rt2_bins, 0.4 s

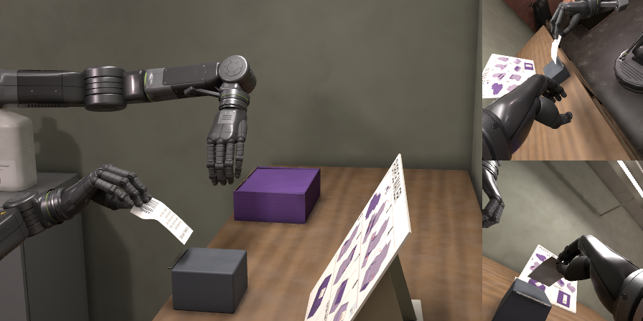R 504 46 1027, 94 1 -34, 34 0 94, 0, tips 15 43 123, 22 53 125, 4 54 125, -12 49 121, -28 51 109. L 585 295 1013, 0 0 -100, 1 100 0, 34, tips 15 -22 124, 21 -71 125, 4 -71 125, -12 -72 122, -27 -74 109. Base. Camera 980 -1191 1398, -22 95 -22, 97 23 -2

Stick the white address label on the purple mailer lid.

0 128 128 128 129 128 128 255 128 128 128 128 128 128 128 128 128 128 128 128 128 128 128 128 128 128 128 128 128 165 128 128 128 128 128 128 128 128 128 128 128 128 128 128 128 149 165 133
